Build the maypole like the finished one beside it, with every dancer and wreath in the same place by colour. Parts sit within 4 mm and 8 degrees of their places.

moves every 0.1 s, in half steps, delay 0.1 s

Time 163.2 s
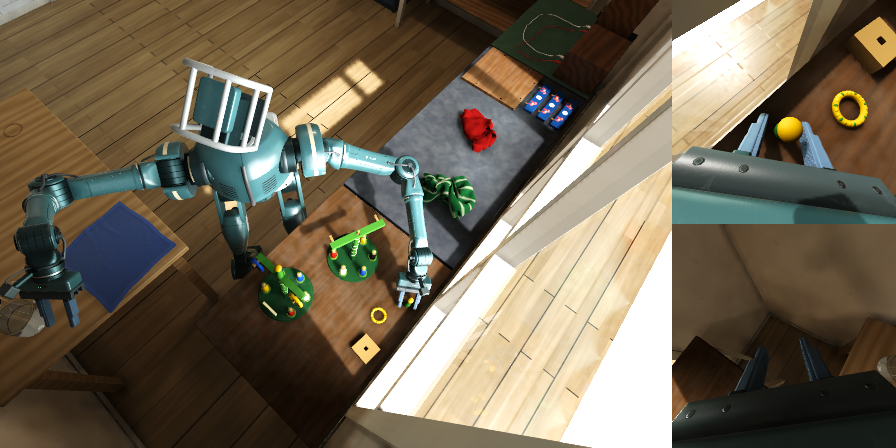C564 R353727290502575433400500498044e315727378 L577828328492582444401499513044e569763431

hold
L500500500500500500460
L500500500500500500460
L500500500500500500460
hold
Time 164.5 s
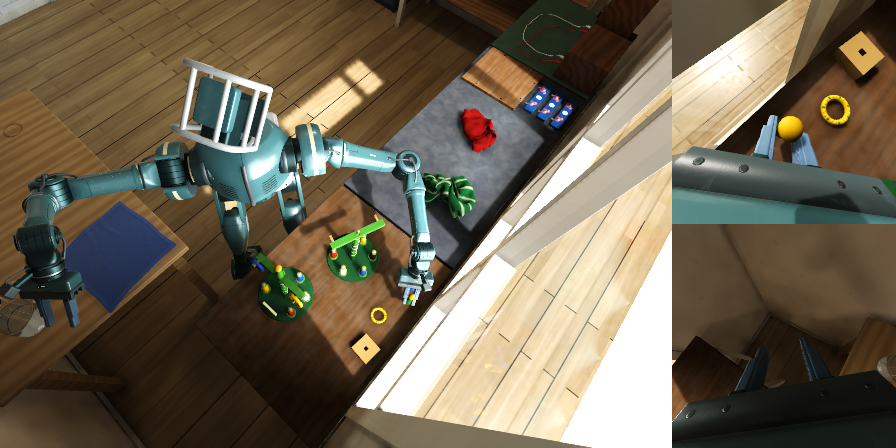C564 R353727290502575433400500498044e315727378 L576817330491582444401499514020e570759434

L452422554500526500500
L448426558501530502500
L446426559501532502500
L444426560501534502500
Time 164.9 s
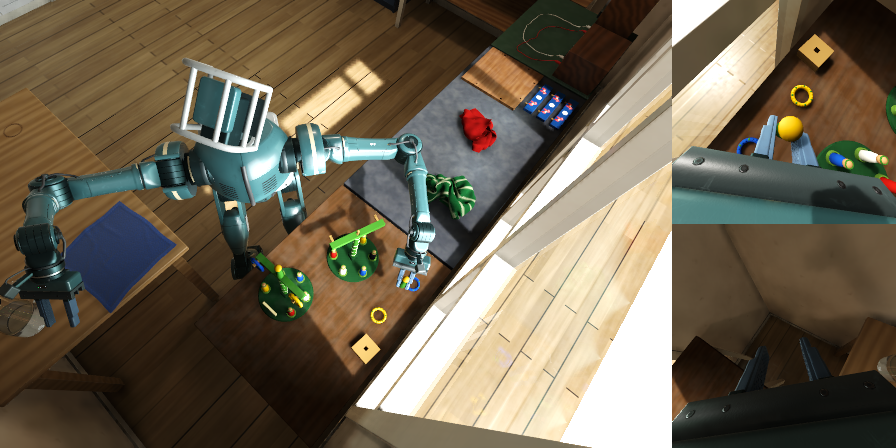C564 R353727290502575433400500498044e315727378 L568801339484582446404500528020e570751445

L444426560501536502500
L444428560500536500500
L445428562500536500500e491484537
L445426562501534502500
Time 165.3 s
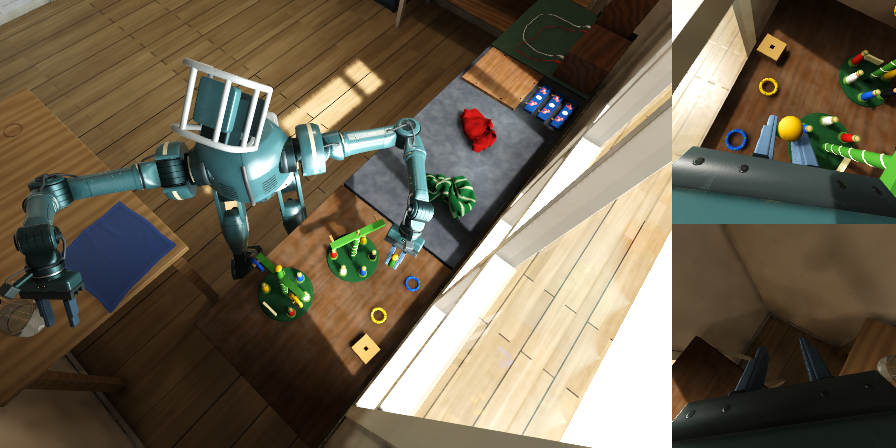C564 R353727290502575433400500498044e315727378 L555784354470583453416500554020e569744455

L447426561501534502500
L447426561500534500500
L447428561500532500500
L451434556501528502500
